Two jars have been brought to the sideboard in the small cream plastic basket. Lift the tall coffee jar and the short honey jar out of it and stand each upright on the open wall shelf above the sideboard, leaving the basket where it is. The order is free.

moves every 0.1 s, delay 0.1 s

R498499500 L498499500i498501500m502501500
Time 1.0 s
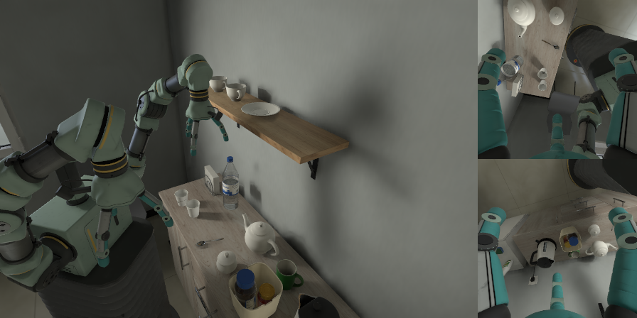C531 R443604354500600500526500597142t500418647i571541647m429541647e384583349 L470604459500600500475500403142t500582647i571459647m429459647e420583492

Li495503501m505503501
Li482511506m518511506
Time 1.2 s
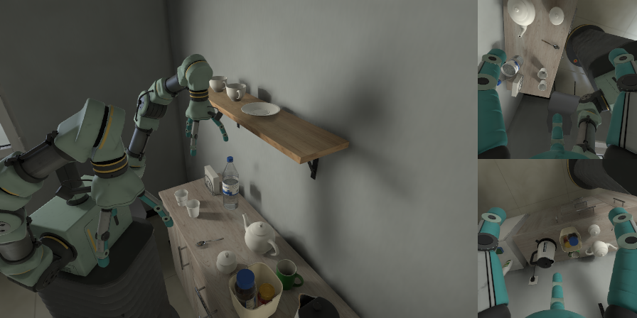C531 R443604354500600500525500597142t500418647i571541647m429541647e384583349 L470604459500600500475500403142t500582647i569460647m431460647e420583492

R499499501 Li482511505m518511505
Li481511504m519511504
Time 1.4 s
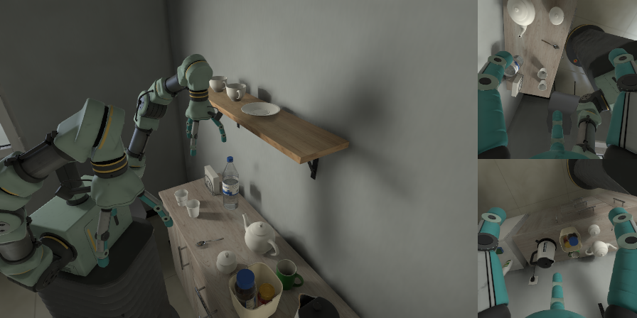C531 R443604354500600500525500597142t500418647i571541647m429541647e383583349 L470604459500600500475500403132t500582647i561465650m439465650e420583492

Li481511502m519511502
Li481510500m519510500
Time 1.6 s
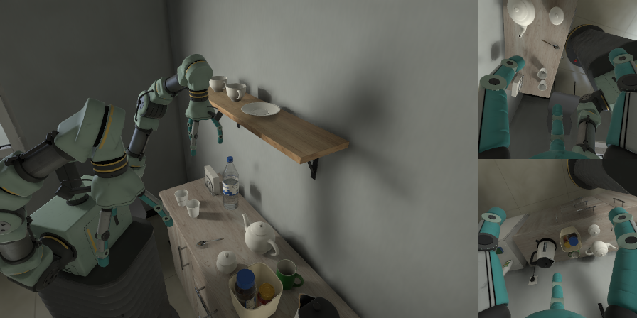C531 R443604354500600500525500597142t500418647i571541647m429541647e384583349 L470604459500600500475500403114t500582647i549472652m451472652e420583492

Li481510499m519510499
Li482510497m518510497
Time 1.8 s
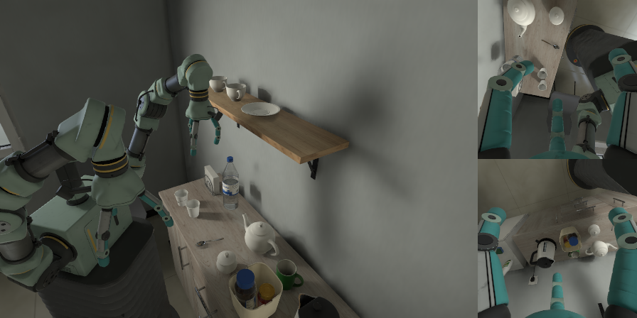C531 R443604354500600500525500597142t500418647i571541647m429541647e384583349 L470604459500600500475500403096t500582647i537479652m463479652e420583492

Li483510496m517510496
Lt500502499i485509496m515509496
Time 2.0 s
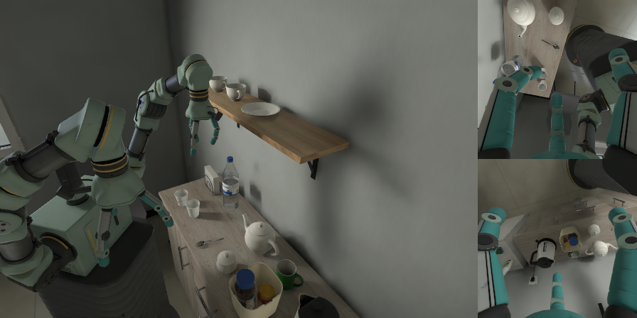C531 R443604354500600500525500597142t500418647i571541647m429541647e384583349 L470604459500600500475500403079t500582647i526485651m474485651e420583492

Lt500503500i487508497m513508497
Lt500503500i491505498m509505498
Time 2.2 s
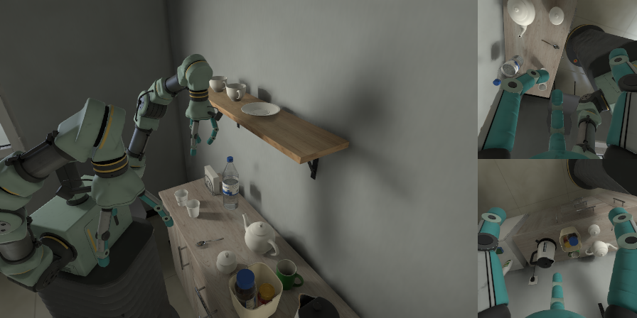C531 R443604354500600500525500597142t500418647i571541647m429541647e384583349 L470604459500600500475500403066t500583646i517490648m483490648e420583492

Lt500502500
hold
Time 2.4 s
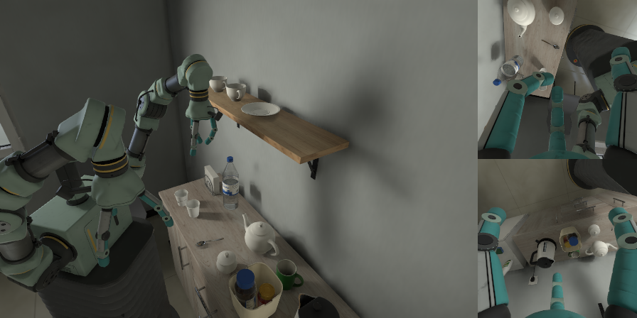C531 R443604354500600500525500597142t500418647i571541647m429541647e384583349 L470604459500600500475500403058t500586646i511493647m489493647e420583492

hold
Lt500499500
L497499501
hold
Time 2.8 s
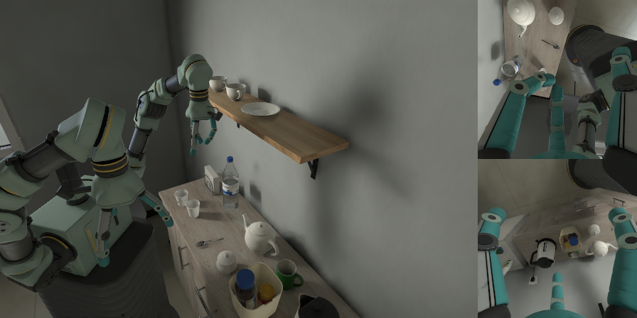C531 R443604354500600500525500597142t500418647i571541647m429541647e384583349 L470604459500600500475500403057t500585646i510494647m490494647e420583492

hold
hold
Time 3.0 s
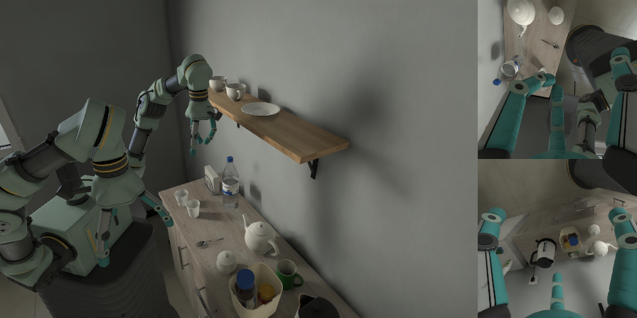C531 R443604354500600500525500597142t500418647i571541647m429541647e384583349 L470604459500600500475500403057t500585646i510494647m490494647e420583492

L499500499
L504506494500499498500
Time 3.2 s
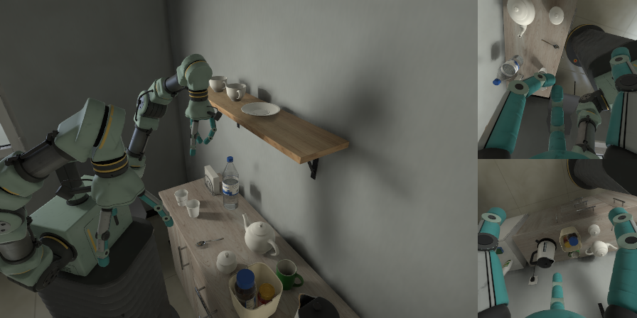C531 R443604354500600500525500597142t500418647i571541647m429541647e384583349 L470604459500600500475500403057t500585646i510494647m490494647e420583492

L510514487501498495500t500501500
L518525478501496492500
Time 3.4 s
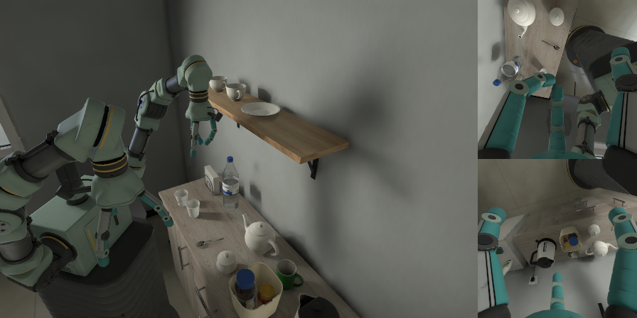C531 R443604354500600500525500597142t500418647i571541647m429541647e384583349 L471606458501600500476500403057t500585646i510494647m490494647e421583493

L523533470501495489500
L527539464501495487500
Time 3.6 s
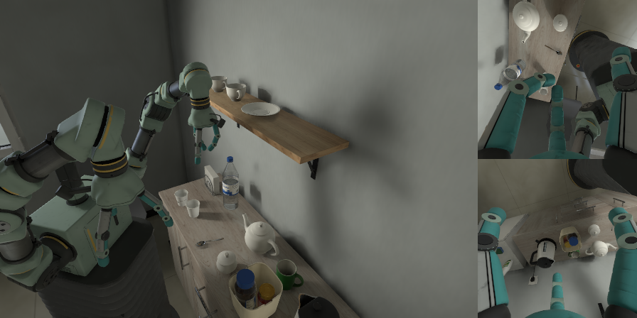C531 R443604354500600500525500597142t500418647i571541647m429541647e384583349 L475611454506600501478503402057t500586646i510494647m490494647e425585495

L528541462501494486500
L527543461501494485500
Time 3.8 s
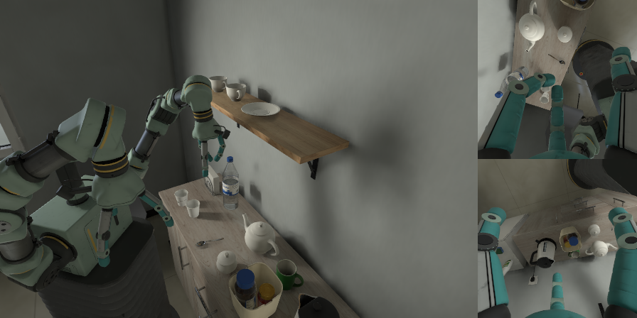C531 R443604354500600500525500597142t500418647i571541647m429541647e384583349 L480618447514599503482506402057t500586646i510494647m490494647e430589495

L525544462501494485500
L523546462501494484500
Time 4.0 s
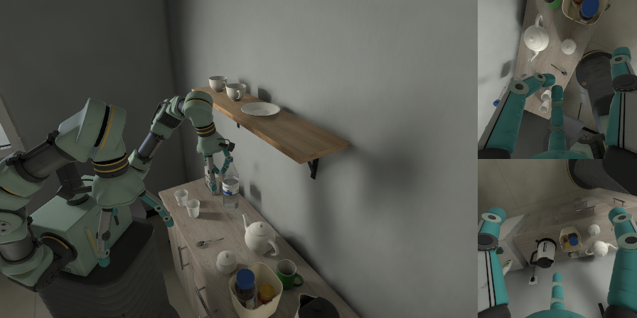C531 R443604354500600500525500597142t500418647i571541647m429541647e384583349 L486626440523597505486508401057t500586646i510494647m490494647e436592494

L522547463501493484500
L520549464501493484500
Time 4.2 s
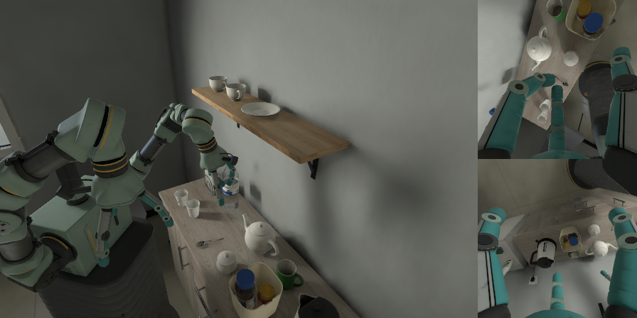C531 R443604354500600500525500597142t500418647i571541647m429541647e384583349 L491635433533594507491510401057t500586646i510494647m490494647e441596491

L518551465501493483500
L513553466501493483500
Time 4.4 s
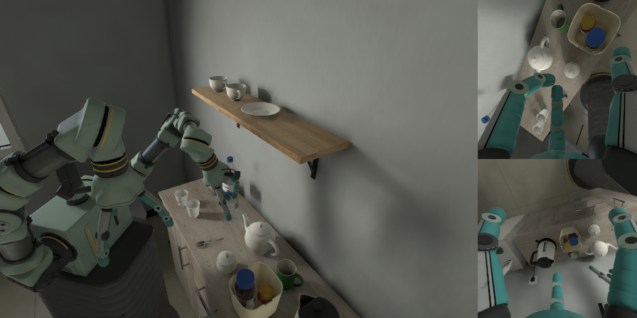C531 R443604354500600500525500597142t500418647i571541647m429541647e384583349 L495644427541591510497512401057t500586646i510494647m490494647e445599487

L508555468501492482500
L501558471501492481500e519525463
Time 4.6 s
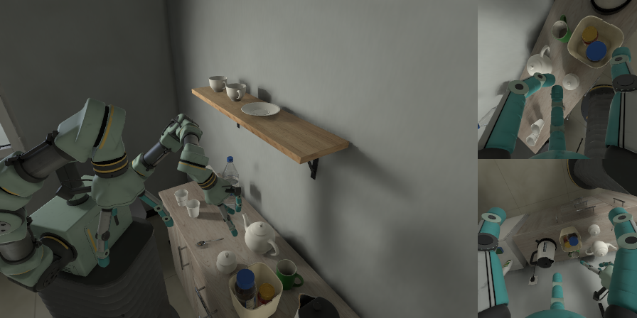C531 R443604354500600500525500597142t500418647i571541647m429541647e384583349 L498654420550585513503513401057t500586646i510494647m490494647e449603482

L495560474502492481500
L488560478502492481500
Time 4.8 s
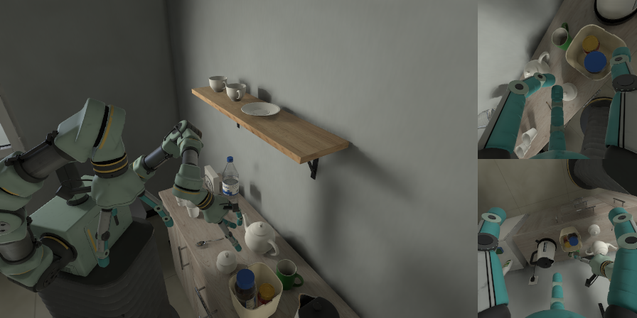C531 R443604354500600500525500597142t500418647i571541647m429541647e384583349 L498665415560579517510514401057t500586646i510494647m490494647e452607476

L482560481502492481500
L479557484501492481500
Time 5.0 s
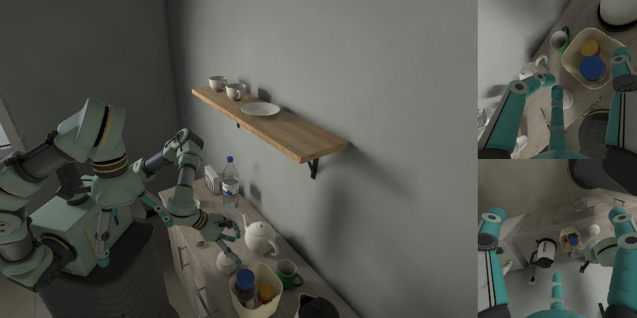C531 R443604354500600500525500597142t500418647i571541647m429541647e383583349 L497676411568571521516514402057t500586646i510494647m490494647e454611467

L480553486501492483500
L484541490501494486500
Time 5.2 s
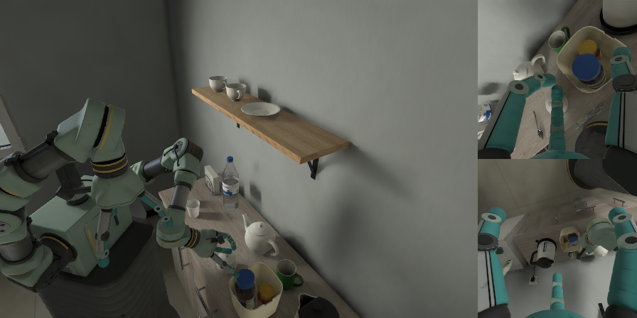C531 R443604354500600500525500597142t500418647i571541647m429541647e383583349 L492689407576560526524512404057t500586646i510494647m490494647e454618452

L489530493501496490500
L493515498
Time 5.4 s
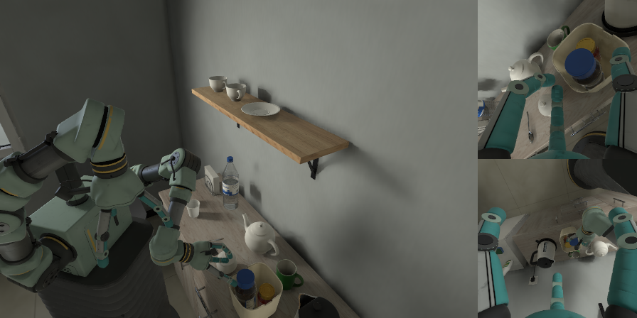C531 R443604354500600500525500597142t500418647i571541647m429541647e383583349 L490695406579554529528511405057t500586646i510494647m490494647e453622445

L497506500500499498500
hold
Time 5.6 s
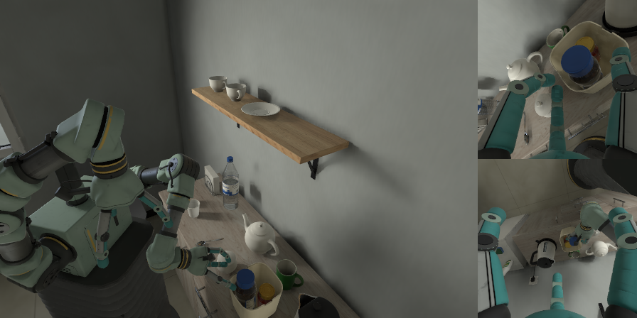C531 R443604354500600500525500597142t500418647i571541647m429541647e383583349 L490697405580553530529511405057t500586646i510494647m490494647e453623443

hold
L499498501
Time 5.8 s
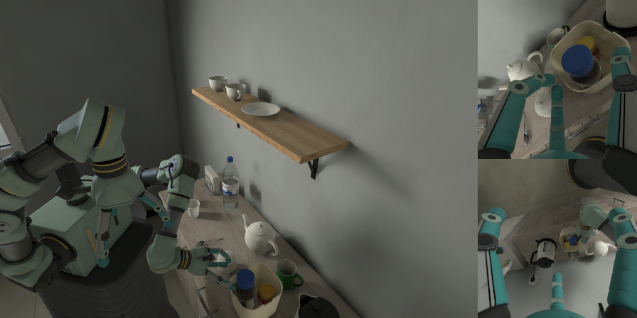C531 R443604354500600500525500597142t500418647i571541647m429541647e384583349 L490697405580552530529510405057t500586646i510494647m490494647e453623443

hold
hold
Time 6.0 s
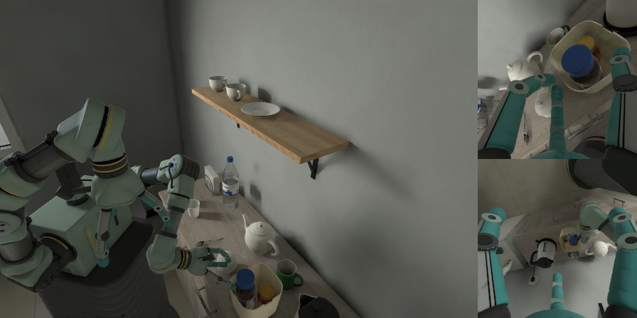C531 R443604354500600500525500597142t500418647i571541647m429541647e383583349 L490697405580553530529511405057t500586646i510494647m490494647e453623443

hold
L500498502
hold
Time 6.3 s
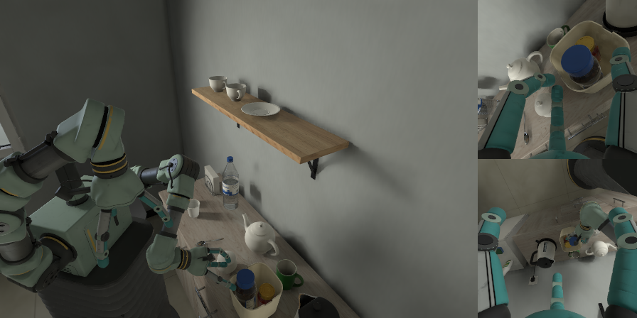C531 R443604354500600500525500597142t500418647i571541647m429541647e384583349 L490697405580553530529511405057t500586646i510494647m490494647e453623443

hold
hold
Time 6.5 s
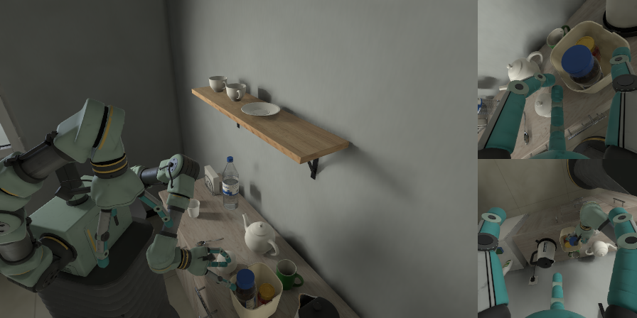C531 R443604354500600500525500597142t500418647i571541647m429541647e384583349 L490697405580553530529511405057t500586646i510494647m490494647e453623443

L505504504t500501499
L511511507
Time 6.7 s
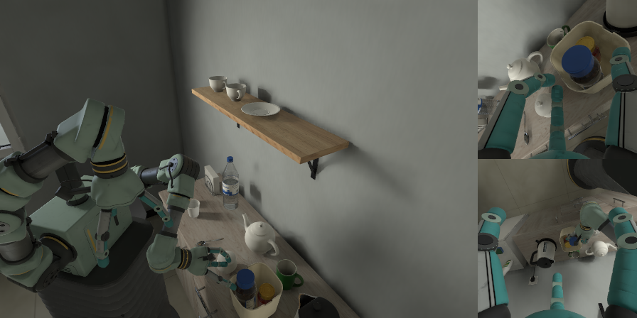C531 R443604354500600500525500597142t500418647i571541647m429541647e384583349 L490697405580553530529511405057t500586646i510494647m490494647e453623443

L517519510
L521523511
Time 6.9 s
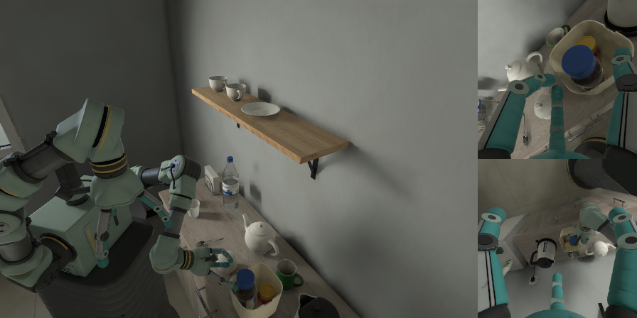C531 R443604354500600500525500597142t500418647i571541647m429541647e384583349 L492699406580553530529511405058t500587645i510494647m490494647e454624443

L522524510
L520522508
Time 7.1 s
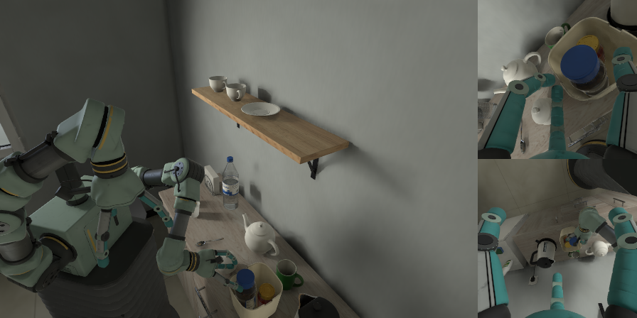C531 R443604354500600500525500597142t500418647i571541647m429541647e384583349 L496704408579553530529511405058t500587645i510494647m490494647e456628444

L515516504
L511511502
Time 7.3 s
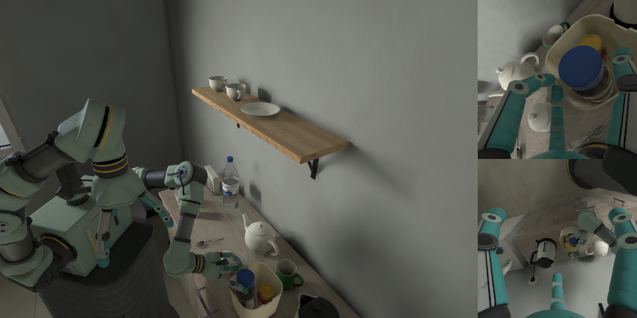C531 R443604354500600500525500597142t500418647i571541647m429541647e384583349 L500708410579553530529511405058t500587645i510494647m490494647e458631445

L506505501
hold
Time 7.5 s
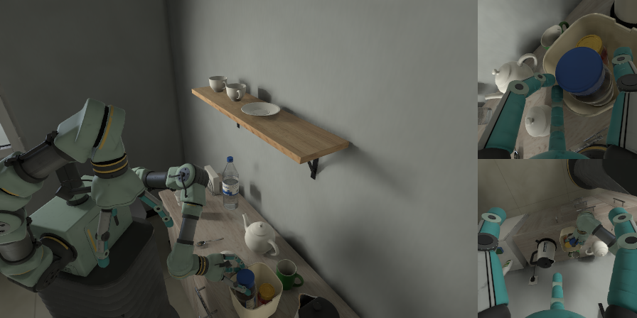C531 R443604354500600500525500597142t500418647i571541647m429541647e383583349 L502710409579553530529511405058t500587645i510494647m490494647e459634446

Li500501499
Li500502499
Li500503499
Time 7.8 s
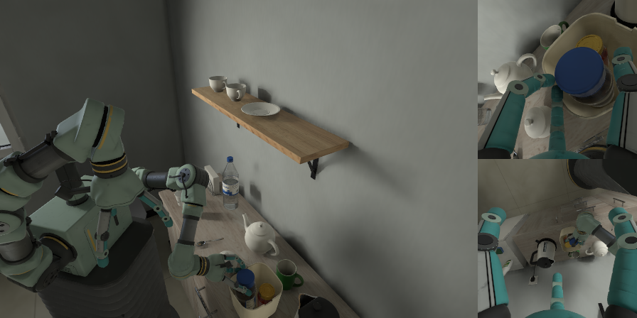C531 R443604354500600500525500597142t500418647i571541647m429541647e383583349 L503710410580553530529511405058t500587645i510494646m490494647e460634446

Lt500497500i502501500m506504497
Lt500490503i502500500
Lt500482506i492505497
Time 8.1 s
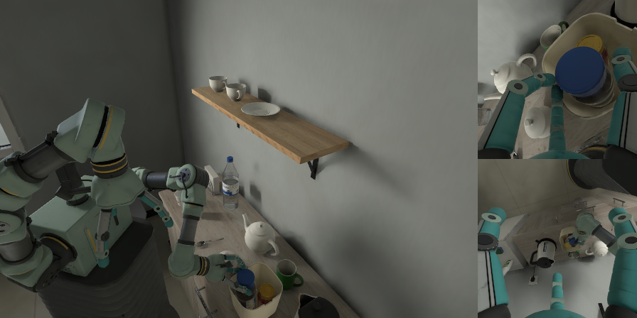C531 R443604354500600500525500597142t500418647i571541647m429541647e383583349 L503710410580553530529511405053t500583646i511494646m493496645e460634446

Lt500480505i492504497m504502498
Lt500483503i493504498m505503498
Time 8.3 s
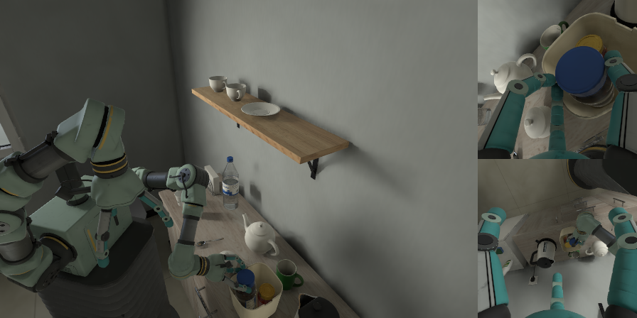C531 R443604354500600500525500597142t500418647i571541647m429541647e383583349 L503711410580553530529511405045t500575649i509494646m494496645e460634446

Lt500480503m507506497
Lt500477503m508508496
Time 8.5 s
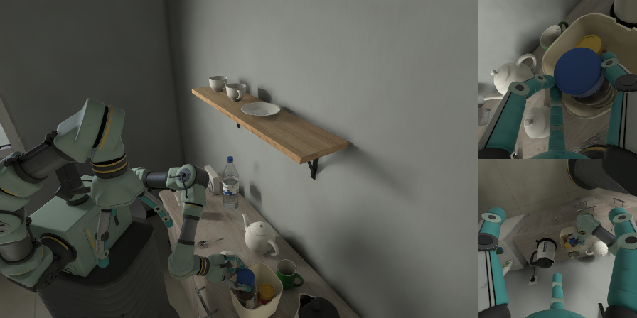C531 R443604354500600500525500597142t500418647i571541647m429541647e383583349 L503710409580553530529511405044t500571650i508492647m494494646e460634446

Lt500477503m508511494
Lt500476502m507514492
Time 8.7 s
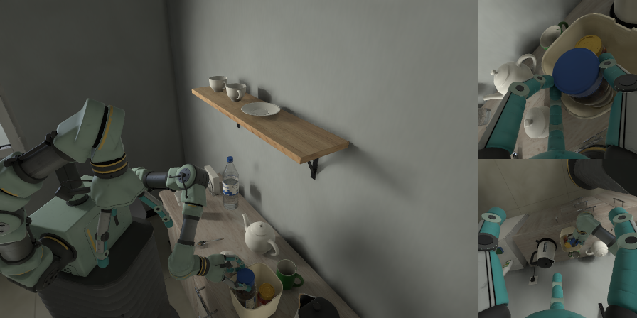C531 R443604354500600500525500597142t500418647i571541647m429541647e383583349 L503710409580553530529510405044t500569650i508491647m495493647e460634446

Lt500476502m507515493
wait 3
R499496502e504498500 L499496501e503502501
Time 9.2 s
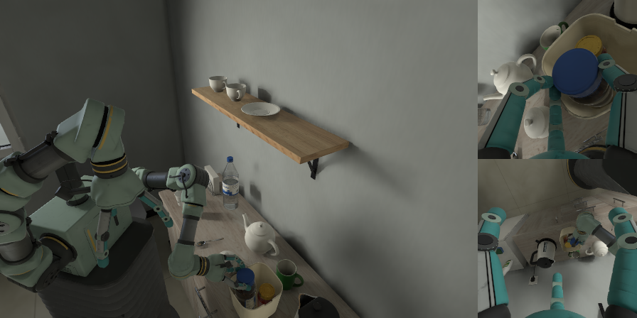C531 R443604354500600500525500597142t500418647i571541647m429541647e383583349 L503710409580553530529510405044t500567650i508490648m494493647e460634446

R499491502e504493500 L499491501e503497501
R499484502e504486500 L500484502e502489501
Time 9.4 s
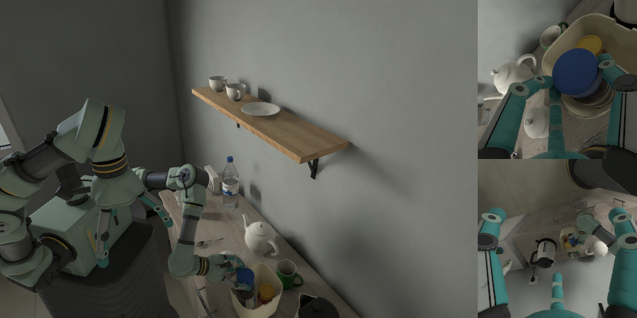C531 R443604354500600500525500597142t500418647i571541647m429541647e383582349 L503710409579553530529511405044t500567650i508490648m494492647e460634446

R498478502e504480501 L500476501e501480500
R497471502e504475506 L498469501e500475501
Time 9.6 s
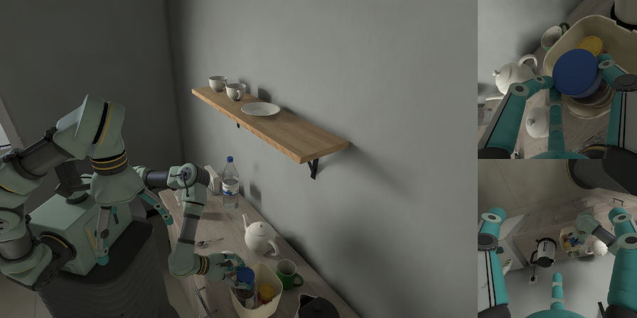C531 R443602354500600500525500597142t500418647i571541647m429541647e383581349 L503708410579553530529511405044t500567650i508490648m494492648e460633446

R497468502e504472512 L497464500e499471501
R498468502e505472513 L498465501e500472501
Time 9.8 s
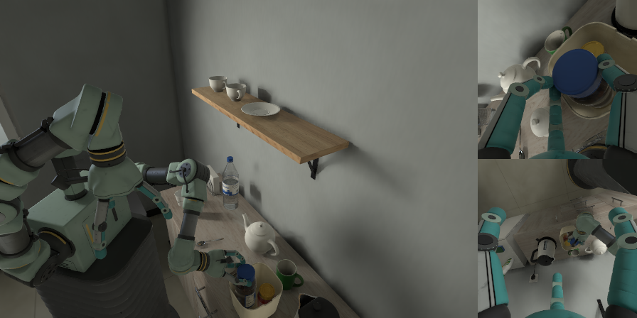C531 R443597354500600500525500597142t500418647i571541647m429541647e383576350 L503704410579553530529511405044t500567650i508490648m494492647e460628446

R499472502e505474506 L499470501e500474501
R499474501e505476501 L499473501e501477500
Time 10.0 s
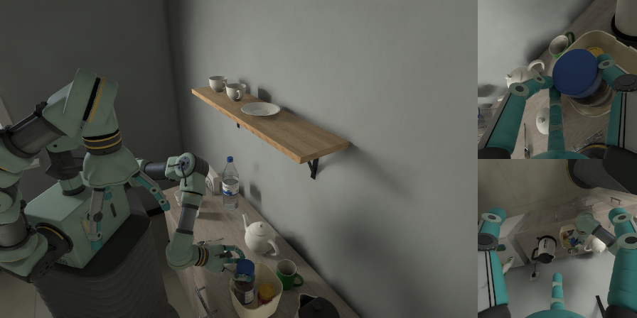C531 R443591354500600500525500597142t500418647i571541647m429541647e383570352 L503697409579553530529511405044t500567650i508490648m494492647e460622446

R499475501e505477501 L499473501e501477500
R498475501e505477499 L499474501e501478500
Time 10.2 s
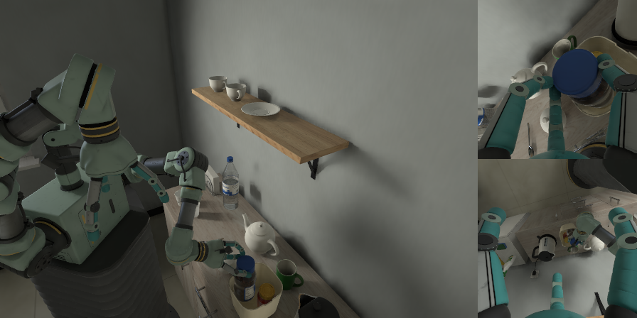C531 R443586354500600500525500597142t500418647i571541647m429541647e383566353 L503692410579553530529511405044t500567650i508490648m494492647e460617446

R498474502e504477499 L499473501e501477500
R498474502e505476498 L498473501e501477500
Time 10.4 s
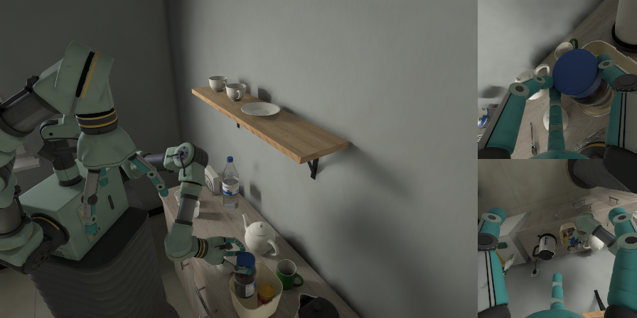C531 R443580354500600500525500597142t500418647i571541647m429541647e383559353 L503687409579553530529511405044t500567650i508490648m494492647e460610446

R498473502e505475502 L498471501e501476500
R498474502e505476501 L498472501e501477500
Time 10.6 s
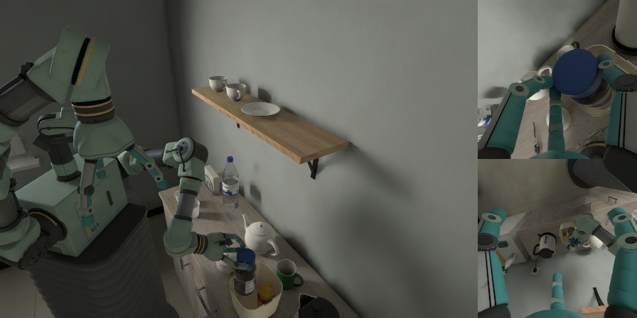C531 R443577354500600500525500597142t500418647i571541647m429541647e383556352 L503683409579553530529511405044t500567650i508490648m494492647e460608446

R498473502e505476503 L499472501e501477501
R498474502e505477500 L499473501e501477500
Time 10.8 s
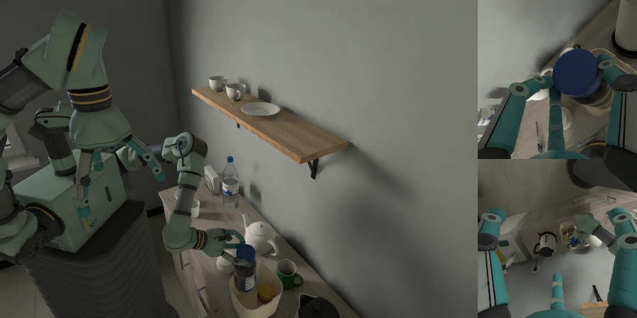C531 R443572354500600500526500597142t500418647i571541647m429541647e383552353 L503678409579553530529511405044t500567650i508490648m494492647e460603446

R498475502e505477499 L499473501e501477500
R498476502e505478497 L498474502e501478500
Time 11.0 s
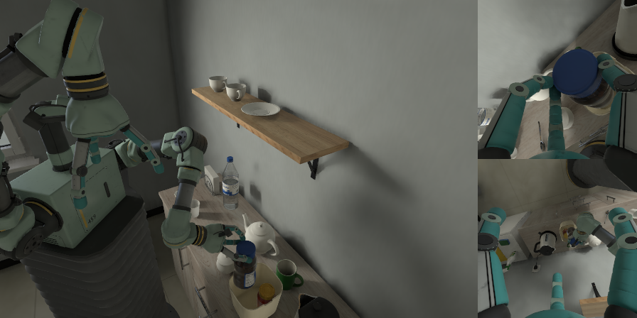C531 R443567354500600500525500597142t500418647i571541647m429541647e383547353 L503674409579553530529511405044t500567650i508490648m494492647e460599447

R499478502e506480493 L498477501e502480500
R499482501e505482486 L498481501e502483499
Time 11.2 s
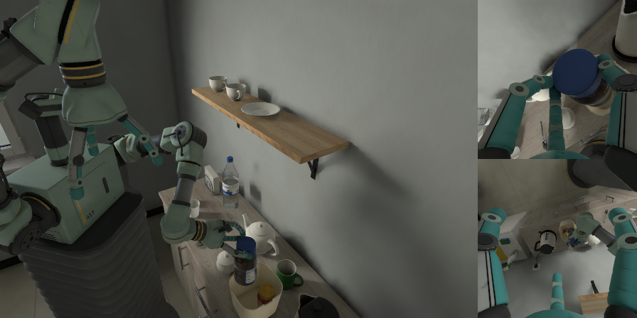C531 R443563354500600500525500597142t500418647i571541647m429541647e383543352 L503669409579553530529511405044t500567650i508490648m494492647e460594446

R498488502e505488488 L499487501
R498494501
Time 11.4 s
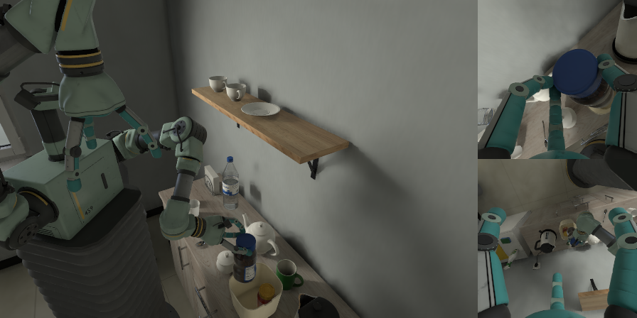C531 R443559354500600500525500597142t500418647i571541647m429541647e383539350 L503666409579553530529511405044t500567650i508490648m494492647e460590446

hold
hold
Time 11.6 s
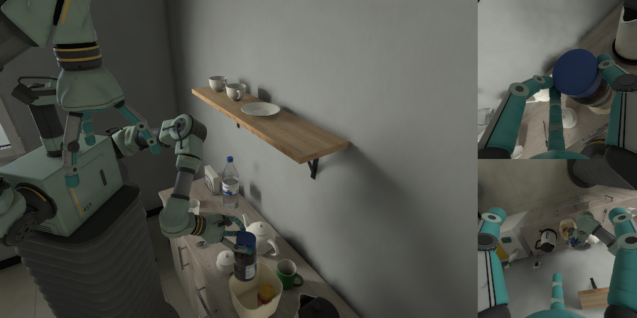C531 R443558354500600500525500597142t500418647i571541647m429541647e383537348 L503665409579553530529511405044t500567650i508490648m494492647e460589446

hold
hold
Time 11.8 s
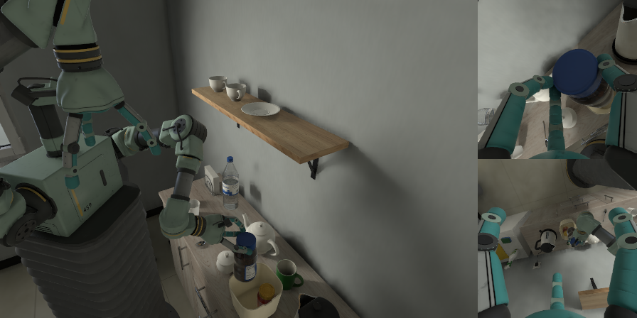C531 R443558353500600500525500597142t500418647i571541647m429541647e383537348 L503665409579553530529511405044t500567650i508490648m494492647e460589446

hold
hold
